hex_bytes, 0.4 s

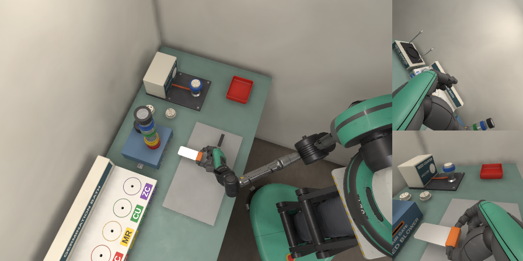R 17 1137 378, -67 70 25, 35 0 94, 22, tips 14 20 124, 15 69 125, 6 45 63, -10 43 56, -22 42 50. L 121 746 -61, -46 2 89, 88 -13 46, 96, tips 15 12 123, 21 -106 124, 4 -106 125, -13 -107 122, -28 -104 102. Camera 1199, 0 92 40, 100 0 0

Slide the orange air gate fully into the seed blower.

955773960800800800EE4800800800800800800800800800800800800800800800800800800800800800000800800800800800800800800800800800800800800800
